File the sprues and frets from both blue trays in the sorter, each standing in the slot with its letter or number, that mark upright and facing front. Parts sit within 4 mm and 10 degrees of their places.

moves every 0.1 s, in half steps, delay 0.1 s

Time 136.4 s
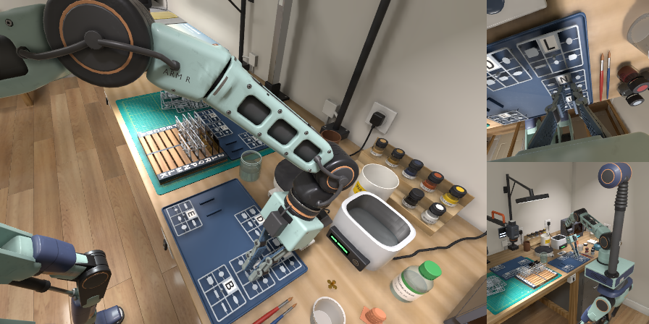C543 R513630308460589477550501414014e466520322

hold
hold
hold
hold
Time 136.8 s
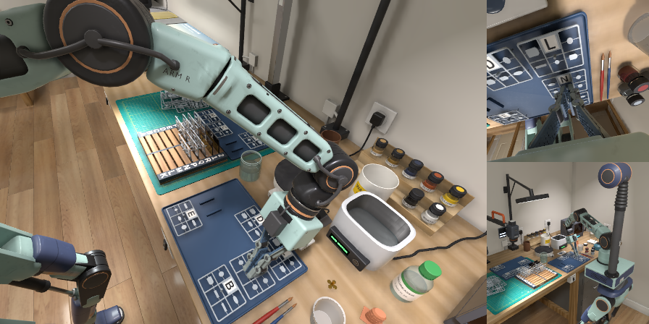C543 R513630308460589477550501414003e466520322

hold
hold
R500484500
R499466502
R494454510502500494500
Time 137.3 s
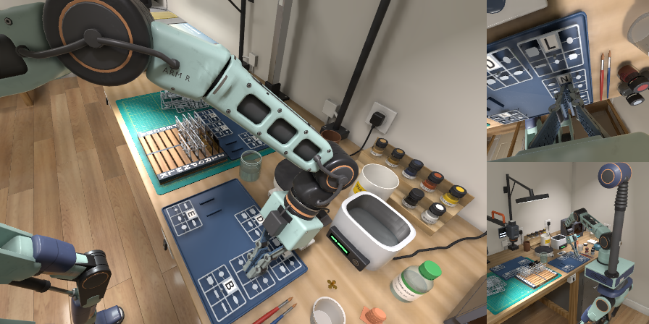C543 R513628308460589477550501414003e466519322

R484454521506500490500
R471460539509502481500
R459468557511502472500
R445470572513502466500
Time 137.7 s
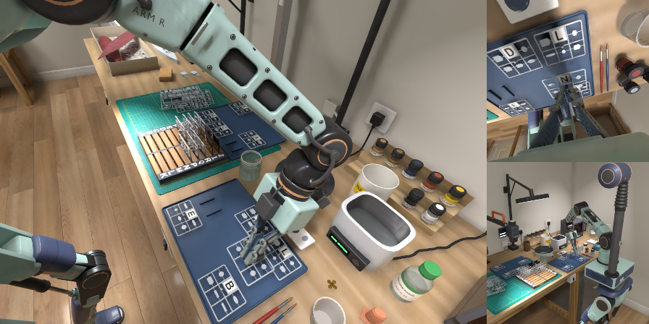C543 R508618314471594482550499413003e456497325

R438470581515502465500
R436474580515504468500
R437480581516504466500
R439486582516502466500
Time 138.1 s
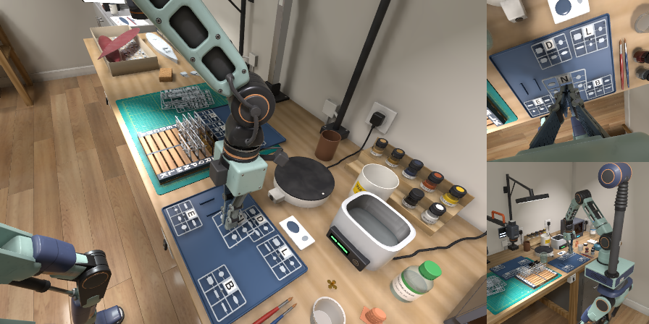C543 R497613330494599491548495412003e441479328

R439492582516502466500
R439498582516502466500
R442500579516500466500
R442502579519500466500
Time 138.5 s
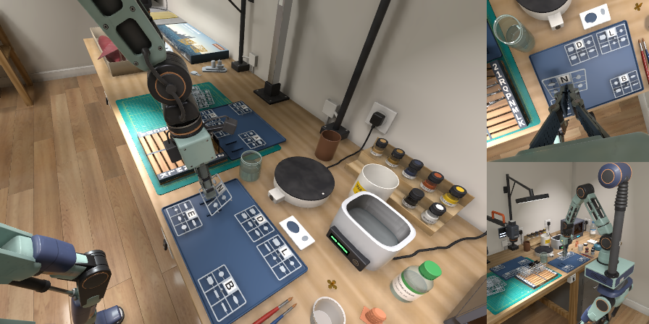C543 R482611350524597504545493411003e421466335

R439502582519500466500
R440502581519500466500e454508558
R443506580519498466500e463520563
R444508579519496466500
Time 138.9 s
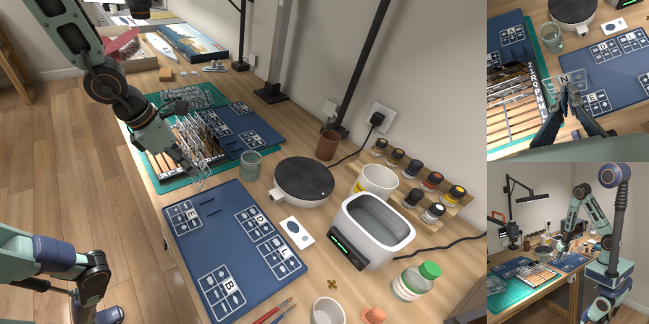C543 R470611365545588515543494410003e412466344

R446508577519496466500
R450510570522494466500
R453512563523490467500
R463510555523488470500
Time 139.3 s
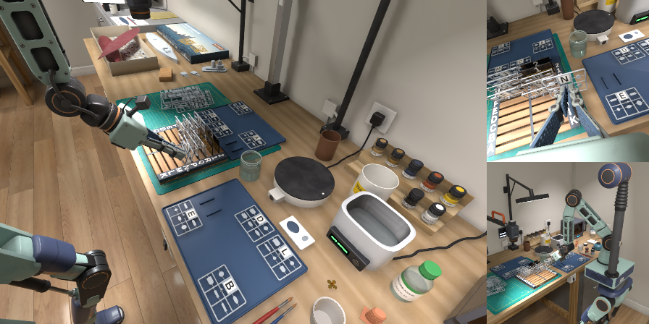C543 R459613381565570528544495410003e405476361

R467512550522488472500
R473514540517490478500
R482520530514492483500
R493526518508496491500
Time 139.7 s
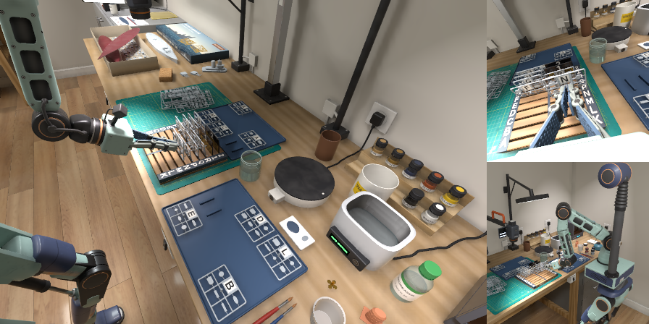C543 R451617393575549544551499414003e399498380

R499530510503498497500
R502520504
hold
R501500498500500500500
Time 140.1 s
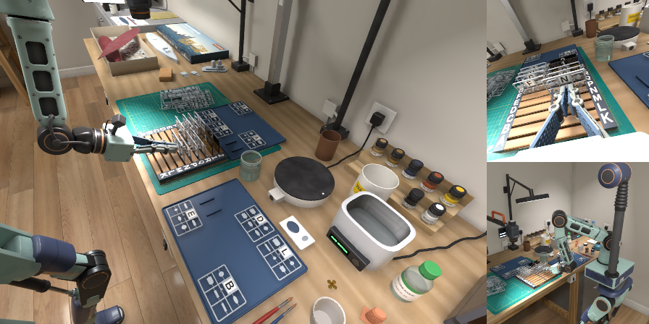C543 R450622394576546547552500415003e399504383

R500500500
hold
R500500500506500505500
R498500499511500509500
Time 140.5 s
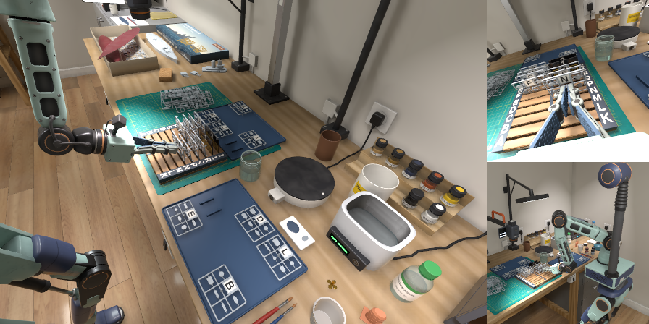C543 R450622394576546547552501415003e400504383

R500506497508500507500
R501512498
R501512498
R503508497
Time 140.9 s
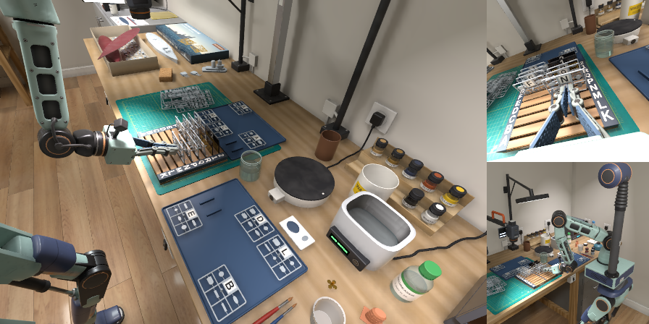C543 R450623394574546549552507415003e402506383

R501510498497500497500
R499514502493500496500
R497514503491500495500
R497514503493500496500
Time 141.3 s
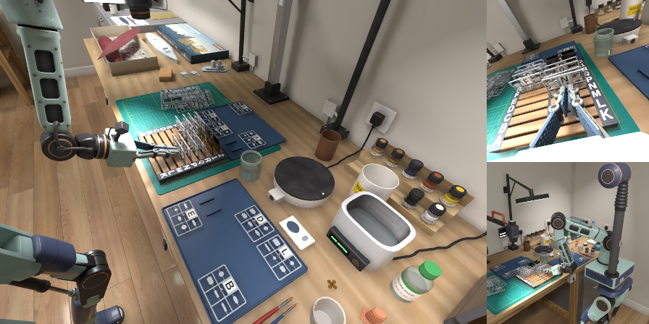C543 R451625394575546548552504415003e401508384

hold
R499502502
hold
hold
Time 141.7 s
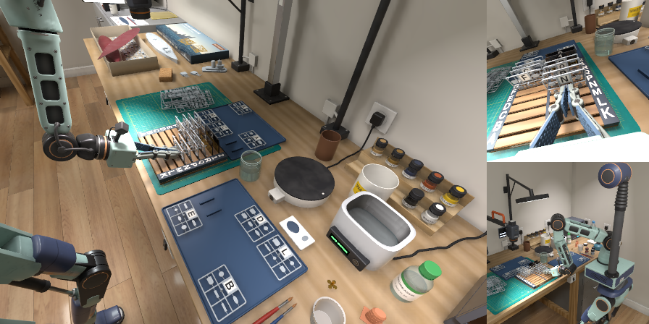C543 R450627394576546546552500415003e400509385

R500502500500500500510
R500502500500500500508
hold
hold
R497494497
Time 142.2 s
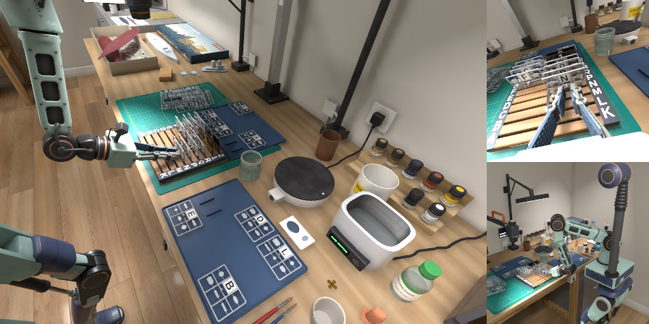C543 R450627394576546546552500415014e400510385

R488488492
R485486487496500505500
R495488482492502509500
R506490478488502516500
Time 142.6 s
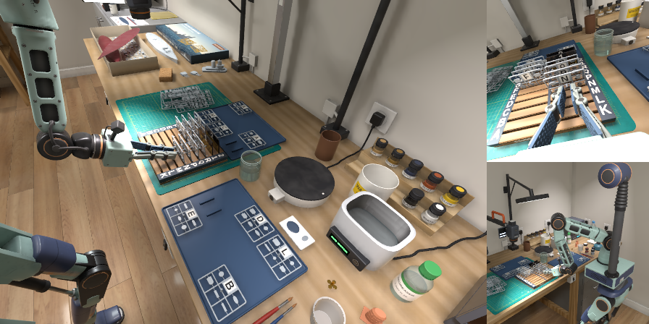C543 R448625392575549545552499415014e400504383

R512492471483504522500
R516492466481504528500
R517492465479504530500
R521492460478504531500
